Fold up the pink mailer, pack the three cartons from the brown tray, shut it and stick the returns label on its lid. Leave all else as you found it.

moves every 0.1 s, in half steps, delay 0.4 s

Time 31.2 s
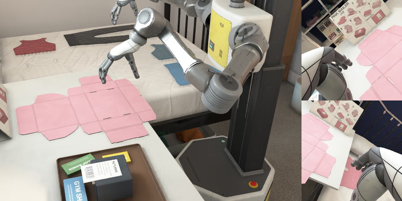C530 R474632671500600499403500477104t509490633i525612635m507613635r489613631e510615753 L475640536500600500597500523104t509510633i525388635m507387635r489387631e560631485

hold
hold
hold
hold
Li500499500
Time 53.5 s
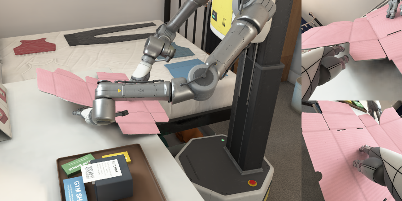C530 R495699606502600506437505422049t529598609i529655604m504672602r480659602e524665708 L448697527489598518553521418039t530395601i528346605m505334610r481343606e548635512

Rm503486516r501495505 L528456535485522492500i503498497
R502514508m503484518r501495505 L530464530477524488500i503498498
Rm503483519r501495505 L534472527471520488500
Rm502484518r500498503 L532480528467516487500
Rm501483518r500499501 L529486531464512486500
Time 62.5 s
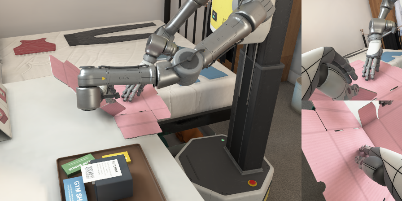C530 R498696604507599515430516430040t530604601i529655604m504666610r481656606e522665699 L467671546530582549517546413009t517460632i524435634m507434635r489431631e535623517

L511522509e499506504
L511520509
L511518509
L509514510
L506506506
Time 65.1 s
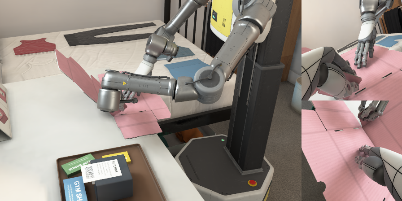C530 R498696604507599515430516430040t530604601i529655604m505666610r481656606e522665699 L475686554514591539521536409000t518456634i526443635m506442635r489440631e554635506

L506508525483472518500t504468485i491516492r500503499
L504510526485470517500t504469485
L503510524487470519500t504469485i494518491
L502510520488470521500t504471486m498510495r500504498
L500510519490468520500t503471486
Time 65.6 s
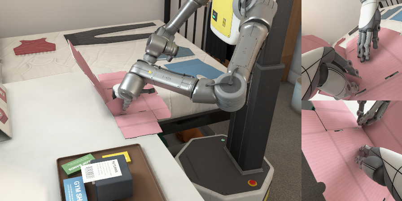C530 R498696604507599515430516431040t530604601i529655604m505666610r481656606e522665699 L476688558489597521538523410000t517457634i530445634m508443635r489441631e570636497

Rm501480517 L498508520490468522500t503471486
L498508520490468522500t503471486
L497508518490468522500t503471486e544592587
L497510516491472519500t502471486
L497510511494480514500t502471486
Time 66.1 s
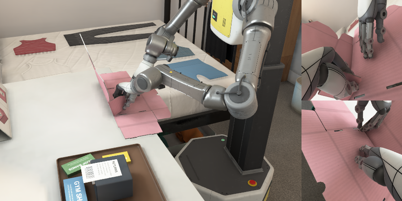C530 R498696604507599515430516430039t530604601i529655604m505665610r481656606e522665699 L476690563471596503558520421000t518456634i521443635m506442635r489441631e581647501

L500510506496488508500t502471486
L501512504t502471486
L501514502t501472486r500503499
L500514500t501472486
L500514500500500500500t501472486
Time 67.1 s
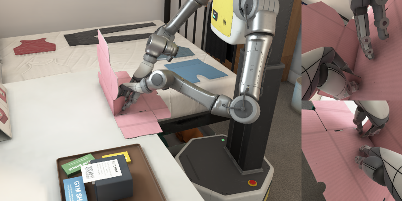C530 R498696604507599515430516430040t530604601i529655604m505666610r481656606e522665699 L474693566455588484573526436000t518456633i521442635m506442635r489441631e591668522

Re581552443 Lt499473487i497518491r500503499
Re585546436 Lt499473487
Re583538430 Lt499473487
Re575528430 Lt499473487m500511494
Rm501481517e545514450 Lt499473487
Lt498473487
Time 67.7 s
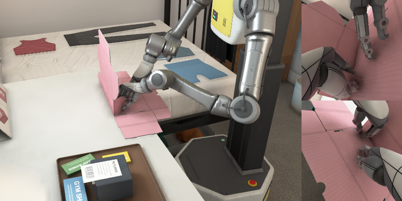C530 R498696604508599515430516430039t530604601i529655604m504665610r481656606e534673693 L474693566455588484573526437000t518455633i525442635m506442635r489441631e591669522

Lt498474488r500504498
Rm502481517 Lt498474488
R502516508 Lt498473488
R499512504 Lt498473487r500503499
R494502500e462486493 Lt498474487
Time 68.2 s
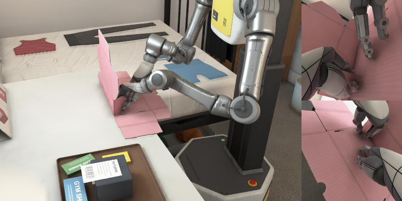C530 R498696604508599515430516431039t530604601i529655604m504665610r481656606e550680682 L474693566455588484573526437000t518455633i524442635m507442635r488441631e591668522

R492488496e439478498 Lt498474487
R493470498m502484514e426470504 Lt497474488
R503460503506498492500m501485512e436472510 L501512502t497474488
R521470512501494497500m500491507e472488517 Lt497474488
R541486525495490504500m499509493e513508536 Lt497474488
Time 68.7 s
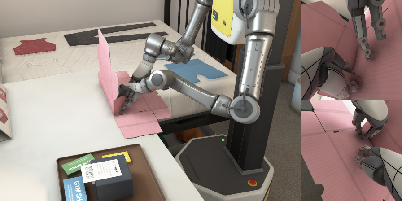C530 R497695604508598516430517431038t530604601i529655604m505662615r481656606e547679683 L474693566456588485573526437000t518455633i524442635m507442635r488441630e591668522

R567504540488482510500m499515488e550520572 Lt497474488
R581516552481478514500m499515487e570522602 Lt497474488
R585522557477474514500m499508491e581516619 Lt497474488
R579524557477472514500m499506494e583504625 Lt497474488
R572526555479472513500e582488627 Lt496474488
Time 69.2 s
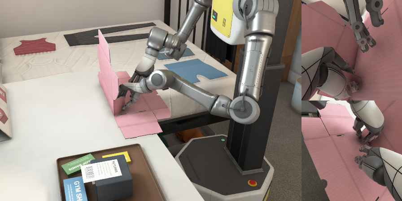C530 R502689607507599516434516427033t530604601i529655604m506652624r481656606e538676688 L474693566456588485573526437000t518456633i524442635m507443635r488441630e591669522

R565532555478472511500m500502498e576472629 Lt496474488r501504498
R558538557478470509500m500501498 Lt496474488
R549546556477470507500m500502497 Lt496474488
R538556547477472505500m500502498 Lt496474488r500503499
R523568533476476503500m500503497 Lt496474488
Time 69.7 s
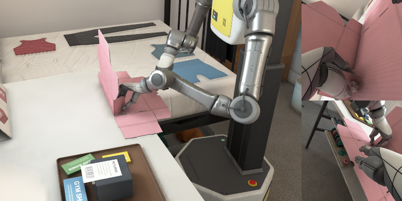C530 R522695620491600496454492412040t530604601i529655604m504666610r481656606e559678719 L474693566456588485573526437000t518456633i524442635m507443635r488441630e591669522

R501584510477482499500 Lt496474488
R481582491481490493500m500502497 Lt496474488m498511494
R457548484490496495500 Lt495475489
R451512484m500502497 Lt495475489
R463492489m500502498 Lt495474488
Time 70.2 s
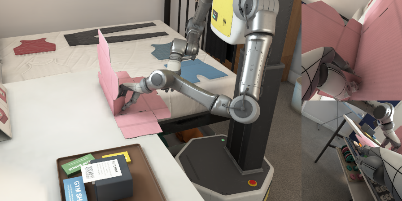C530 R532709630489596473478472407040t530604601i529655604m504666610r481656606e571665747 L474693566456588484573525437000t518456633i524442635m507443635r489441630e591668522

R479476494 Lt495474488
R491454499r500501499 Lt495474488
R496438499m500501498 Lt495475488
R489434497502500499500r499500499 Lt495475489
R479438494506500498500m500499501r499502496 Lt494476489r500504498
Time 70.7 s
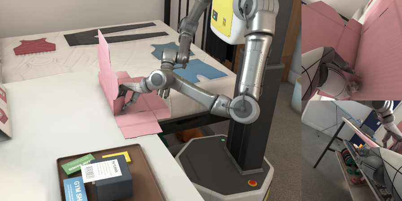C530 R523717626493594467480466408040t530604601i529655604m504666611r481656606e561664746 L474693566456588484573525437000t518456633i524443635m506443635r489442630e591668522

R472442492510500497500r498505494 Lt494476490
R465446490514500498500r498505494 Lt494476490
R461450489518500497500r498506493 Lt494476490
R457454489522500495500 Lt493476489
R450458488525500494500r497506493 Lt493476489i497519491
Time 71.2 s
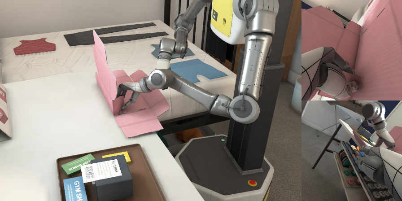C530 R520702626494595470479470407040t530604601i529655604m504667609r482652610e554661748 L473693566456588484573526437000t518455633i524442635m506442635r489441631e591668522

R447466485525500494500r496506493 Lt493477490
R444482482524500497500r495506492 Lt493476489i496517492r500503499
R444500482518500497500r495506492 Lt494472487i493508496m500509495r500502499
R449520485510500497500r494505494 Lt494471487
R458526488504502499500r494504495 Lt494473488i494513494
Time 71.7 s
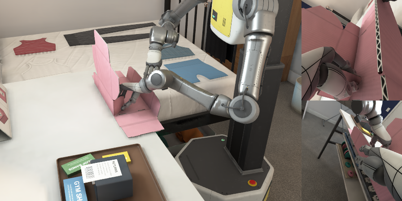C530 R509691625498599489479489403040t530604601i529655604m504666610r484653608e532655741 L473693566455588485573526437000t517457633i529443635m506443634r489442630e591669522

R479518494r495501499 Lt493475489i495517492
R500498500r496501499 Lt493476489i495519491m499511494
R521474506r496500500 Lt493476489
R538460513r496501499 Lt493476489
R552464517r497500500 Lt494474489i494513495
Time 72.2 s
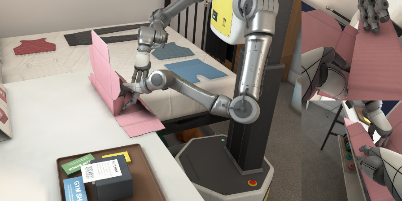C530 R497694621500600500479500402040t530604601i529655604m504666610r481660600e518650732 L474693566455588484573526437000t518456633i526442635m506443635r489442630e591669522

R560478519r499499501 Lt494473488m501509495
R565494519r500497503 Lt494473488i494513494
R554504531502494499500r502497503 Lt493475489i495518491
R526504557502482499500r503498503 Lt493475489
R499502582499470498500r503499502 Lt493475489
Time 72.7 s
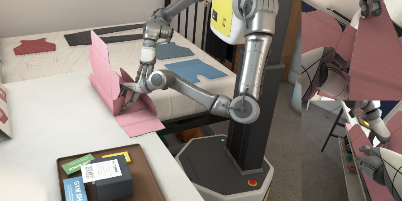C530 R505687624500600499478499402040t530604601i529655604m504666610r477660600e520649734 L474693566455588485573526437000t517457633i527443635m505443634r489442630e592669522

R480500596499466498500 Lt494475489i495517492
R467498603497464499500 Lt494474489
R457498602495464497500 Lt494474488i494513493
R448496600493468498500 Lt494472488i492511495
R438496597491472497500 Lt494472487i492512494
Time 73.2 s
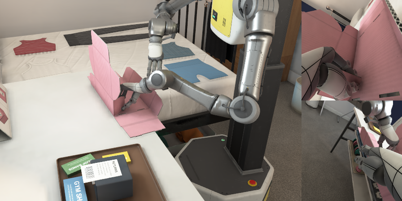C530 R512687638500600500494500400040t530604601i529655604m504666610r481657605e525643747 L474693566455588485573526437000t517457633i527443635m507443634r489442630e591669522

R441494579489478497500 Lt494474489i494517492
R465494542493488498500 Lt494475489i495519491
R487496512 Lt494475489i497520490
R498498501 Lt494474489
Lt494475489i495517491
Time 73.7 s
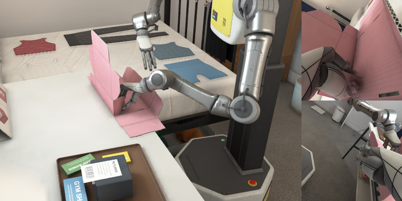C530 R500687664501600493524493403040t530604601i529655604m504666610r481657605e523610765 L474693566455588484573526437000t518456633i525443635m508443634r489442630e592669522

Lt494474489
Lt494474488i494514493
R503498497 Lt495472488i493512494
Lt495473488i493515493
Lt494474489i495518491
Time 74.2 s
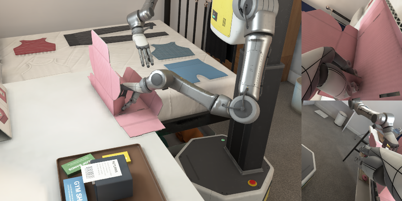C530 R497686667502600492527491404040t530604601i529655604m504666610r481657605e523605766 L473693566455588484573526437000t517458634i529445634m507444634r489442630e591669522

Lt494474489
Lt494474489
Lt494474489
Rt498492508i500499501m500499500 Lt494474489
Rt490458530i499495504m501495503r501499501 Lt494474489
Rt483414535i497491506m501488504r504495503 Lt494474489
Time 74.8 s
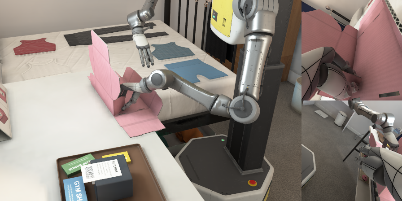C530 R497686667502600492527491404040t530604601i529655604m504666610r481657605e523605766 L474693566456588484573525436000t517457633i525443635m508443634r489442630e591668522

Rt480381511i497490505m502481502r506493502 Lt494474489
Rt485399488m501484498r506488503 Lt494474489
Rt492442481i499497501r504493499 Lt494474489
Rt497474484 Lt494474489
Rr501499499 Lt494474489
Rr500499500 Lt494474488i496519490
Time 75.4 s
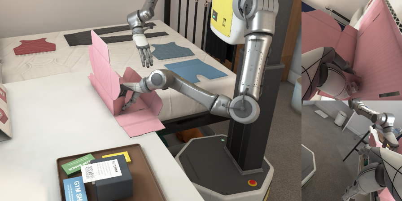C530 R497686667502600492527491404104t511503635i526644611m506648615r486650608e523605766 L474693566456588484573525436000t517457633i525443635m508443634r489442630e591668522

R500496500t500497498 Lt494474488
R497464509 Lt494474488
R492424521 Lt494474489
R488420523 Lt494474489
R489446518500502500500i500499501m500498501r500499501 Lt494474489
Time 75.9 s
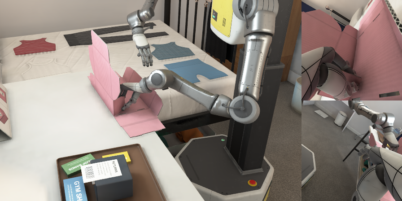C530 R497686667502600492527491404104t506463616i525643612m506643612r489643608e523605766 L474693566456588484573525436000t517457633i525443635m507443634r489442630e591668522

R484474509504510501500 Lt494474489
R477490501507518502500i500499501m500499501 Lt494474489
R468498493510524505500t500501501r500499502 Lt494474489
R463500489513530507500t499505504i500497502m500499501r500497503 Lt494474489
R460500485515534508500t500501500m500498502r500498502 Lt494474488
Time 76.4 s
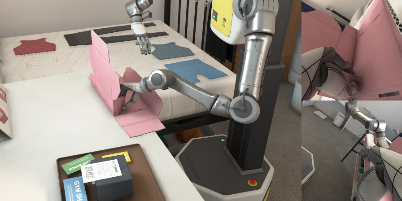C530 R494672672501600492525492404104t506461615i525642612m506642612r489642609e526594769 L474693566456588484573525436000t517457633i524443635m507443634r489442630e591668522

R457498484515536508500t500501501i500498501m500499501r500497503 Lt494474488
R457498482514536506500t499506503i500496503m500497502 Lt494474488
R456500480514534506500t500503502i500500501m500498502 Lt494474489
R455500478516534505500t500502501i500498503m500496504r500498502 Lt494474489
R455500478516536503500t500502501i500500501m500499501r500497503 Lt494474489
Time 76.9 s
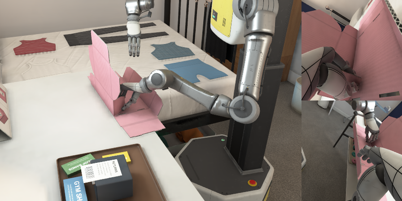C530 R484672670497600504499504400104t506463616i525639614m506640614r489640611e524595768 L474693566456588484573525436000t517457633i524443635m507443634r489442630e591668522

R454500479516536503500t500501500r500499501 Lt494474489
R454500479516534503500t500502502i500497503m500497503r500497502 Lt494474488
R450500476517534501500t500502501i500499501m500500501r500497502 Lt494474488
R449500476516534499500t499506504i500496502m500498501r500496503 Lt494474488m498510494
R444500476516536499500t500501503i500498502m500498501r500499501 Lt494474489
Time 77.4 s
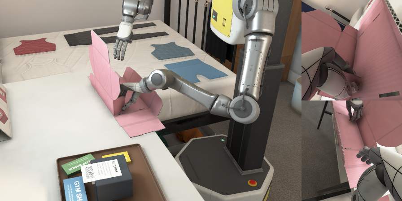C530 R472672666498598519467517407104t506467619i525637617m506637617r489636615e516604761 L474693566456588484573525436000t517457633i524443635m507443634r489442630e591668522

R441500472516536497500t500501503i500496504m500495504r500498502 Lt494474489
R438500471514532498500 Lt494474489m500510495
R438500471512528498500t500500501i500499500m500501500 Lt494474489
R444500474508520498500t499504502i500497501m500500499 Lt494474489
R448504474506510498500t500500501i500499501m500498502 Lt494474488
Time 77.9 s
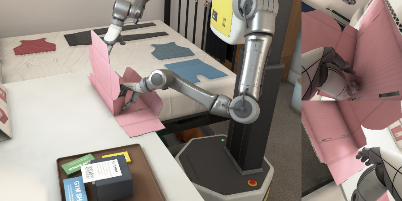C530 R458672661508594532440530426104t507471623i525634620m506634619r489633618e504611747 L474693566456588484573525436000t517457633i524443635m506443634r489442630e591668522

R452522473503504501500t499501500i500499501m500499501 Lt494474488
R454544473t499505502i500497502m500498501e482518451 Lt494474488m498510494
R463556476t500498498i500500501m500500501 Lt494474488
R474556483t499499499i500499500m500500501 Lt494474489
R489548491t499502501i500498501m500499501 Lt494474489
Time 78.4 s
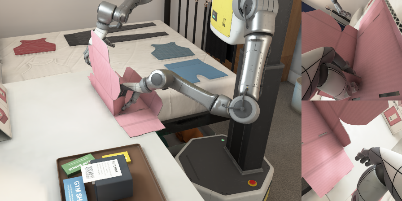C530 R443673654518591537428538442104t507473626i525630623m506631622r489631619e494613730 L474693566456588484573525436000t517457633i524443635m508443634r489442630e591668522

R502540499t500499499i500501499m500499500 Lt494474489
R512526505t500498499 Lt494474489
R519512507 Lt494474489
R523504512 Lt494474489
R528500516 Lt494474488
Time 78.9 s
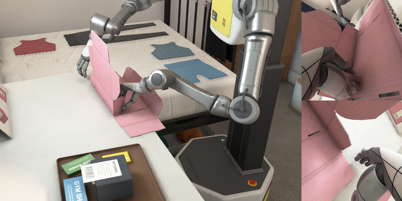C530 R436686649517591537428538442104t507474626i525628624m506631623r489631619e492618720 L474693566456588484573525436000t517457633i524443635m506443634r489442630e591669522

R531498518 Lt494474488
R531498518 Lt494474488
R521490514 Lt494474489
R507474510 Lt494474489
R500462506 Lt494474489
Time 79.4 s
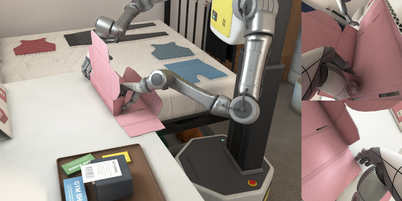C530 R442688652516591537427537442104t507472625i525630623m506630623r489631619e494621724 L474693566456588484573525436000t517457633i524443635m506443634r489442630e591669522

R496454508500498500500 Lt494474488
R501454510496492499500 Lt494474488
R505460517492484500500 Lt494474488
R512466526489476499500 Lt494474489
R517470528485470500500 Lt494474489
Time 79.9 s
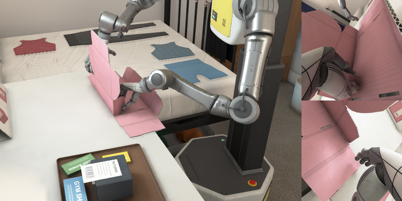C530 R445683655516591537428536442104t507472625i525630623m506630623r489631619e496619729 L474693566456588484573525436000t517457633i524443635m506443634r489442630e591669522

R520474529483468499500e528470554 Lt494474489
R522478529482466497500 Lt494474488
R524480528482466497500 Lt494474488
R525484528484466497500 Lt494474488
R525486526484466497500 Lt494474488
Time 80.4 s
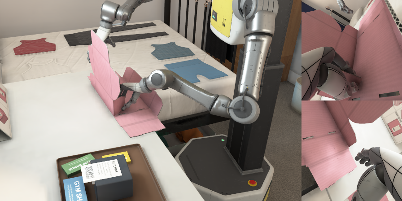C530 R447673660508595531441530425104t507472625i525630623m506630623r489631619e499612739 L474693566456588484573525436000t517457633i524443635m506443634r489442630e591669522

R527488525484466497500 Lt494474489
R529490525484466497500 Lt494474489
R531492524484464497500 Lt494474489
R536498520485464498500 Lt494474488
R543506516487464498500 Lt494474488
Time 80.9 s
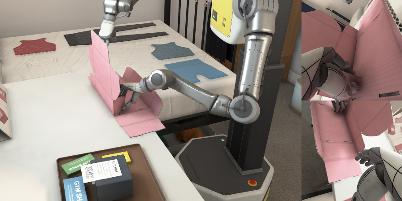C530 R453669667502598518469518407104t507472625i525630623m506630623r489631619e507605752 L474693566456588484573525436000t517457633i524443635m506443634r489442630e591668522

R550514513487464498500 Lt494474488m499510495
R555522510487464498500 Lt494474488
R563530505486464496500 Lt494474488
R564534503488466495500 Lt494474489r500502499
R544524501492476496500 Lt494474489
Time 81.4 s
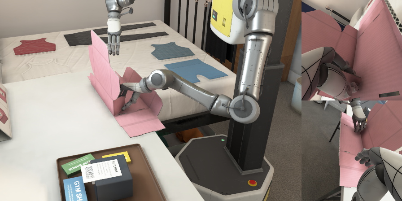C530 R463669672499600505502505400104t507472625i525630623m506630623r489631619e514601760 L474693566456588484573525436000t517457633i524443635m506443634r489442630e591668522

R519510500 Lt494474488
Lt494474488
Lt494474488
Lt494474488
Lt494474488
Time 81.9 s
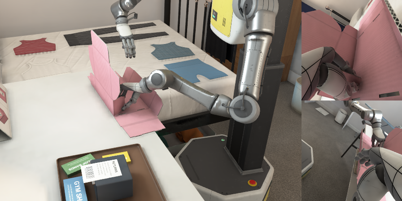C530 R476675673501600495529495405104t507472625i525630623m506630623r489631619e519604763 L474693566456588484573525436000t517457633i524443635m505443634r489442630e591668522

Re496500499 Lt494474488e501512502
Re496504501 L503512501t493474488e497518499
Re499510503 Lt493474489e494522495
R500496500e499512503 L503510501t493474489e494524495
Re499516503 Lt493474488e492528494
Re499520503 Lt493474488e489530493
Re499522503 Lt493473488e489532491
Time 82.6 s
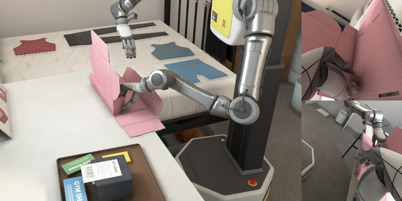C530 R476676673502600495529495404104t507472625i525630623m506630623r489631619e519605763 L474693566456588484573525436000t517457633i524443635m505443634r489442630e591670521

Re499520503 Lt493474488e487532492
Re498522501 Lt493474488e487532492
Re498522501 Lt493474488e487532492
Re498522501 Lt493474488e487530493
Re498520501 L502512499t493474489e490528495
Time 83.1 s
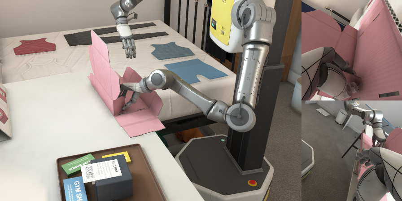C530 R476675673502600495529495404104t507472625i525630623m506630623r489631619e519609764 L474693566456588484573525436000t517457633i524443635m505443634r489442630e588676519

R501500497e497518499 Lt493474489e491522497
Re497514499 Lt493474489e493518498
Lt493474488
Re497508499 Lt493474488e501510502
Lt493474488
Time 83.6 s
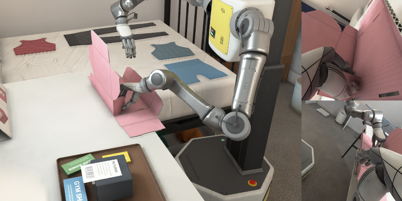C530 R476675673501600495529495404104t507472625i525630623m506630623r489631619e520614765 L474693566455588484573525436000t517457633i524443635m505443634r489442630e584684516

Lt493474488
Lt493474489
Lt493474489
Lt493474489
R504524492498496501500 Lt493474488
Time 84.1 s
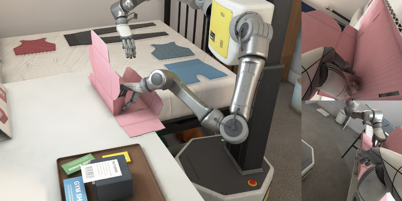C530 R476676673502600495529495404104t507472625i525630623m506630623r489631619e520616765 L474693566456588484573525436000t517457633i524443635m505443634r489442630e582686515

R510566480496488499500 Lt493474488
R512584473495486497500 Lt493474488
R512570473497488499500 Lt493474488i496520490r500502499
R489530472498492501500 Lt493474488
R456490466 Lt493474488i496519490
R441466453e449504451 Lt493474488
